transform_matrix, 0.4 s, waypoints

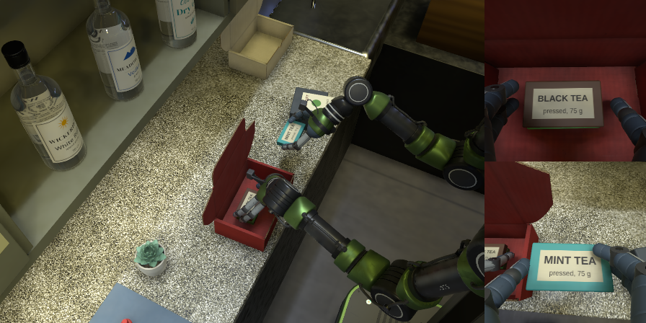R 565 -197 162, 67 -1 -74, 7 -99 8, 80, tips 0 -49 145, 12 40 147, -12 58 146. L 611 -5 44, 53 1 -85, -9 -99 -7, 108, tips 0 63 145, 12 -61 147, -12 -62 147. Base. Camera 336 685 1287, 23 -53 -82, -92 -40 0
right matrix: 0.738 0.073 0.671 0.565 0.108 -0.994 -0.010 -0.197 0.667 0.080 -0.741 0.162; gripper: 0.080; thumb: 0.000 -0.049 0.145; index: 0.012 0.040 0.147; middle: -0.012 0.058 0.146
left matrix: 0.845 -0.087 0.528 0.611 -0.108 -0.994 0.010 -0.005 0.524 -0.065 -0.849 0.044; gripper: 0.108; thumb: 0.000 0.063 0.145; index: 0.012 -0.061 0.147; middle: -0.012 -0.062 0.147
base: 0.000 0.000 0.000

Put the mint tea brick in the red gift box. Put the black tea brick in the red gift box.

right matrix: 0.738 0.073 0.671 0.565 0.108 -0.994 -0.010 -0.197 0.666 0.080 -0.741 0.162; gripper: 0.066; thumb: 0.000 -0.038 0.145; index: 0.012 0.040 0.146; middle: -0.012 0.040 0.147
left matrix: 0.833 -0.077 0.548 0.604 -0.102 -0.995 0.014 0.007 0.544 -0.068 -0.836 0.113; gripper: 0.107; thumb: 0.000 0.061 0.146; middle: -0.012 -0.061 0.147
